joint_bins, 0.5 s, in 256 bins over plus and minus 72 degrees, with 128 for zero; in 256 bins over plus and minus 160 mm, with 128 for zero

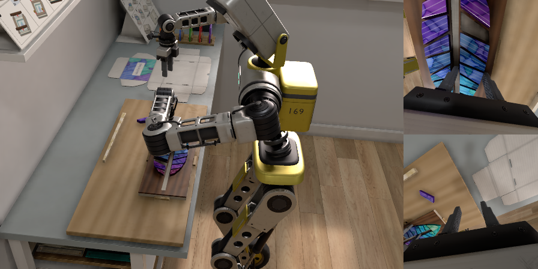R joints 102 80 -105 106 92 -87 -137, 389 -402 169, 0 0 -100, -29 -96 0, 45. L joints 74 4 -96 91 -107 84 -13, 359 -60 50, 0 1 -100, 98 -21 0, 56. Torso joints 429. Base. Camera 180 1257 1097, 3 -80 -60, -100 -6 3

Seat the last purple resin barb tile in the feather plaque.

119 110 127 128 126 138 162 130 134 141 133 143 134 133 128 129 128 128 128 128
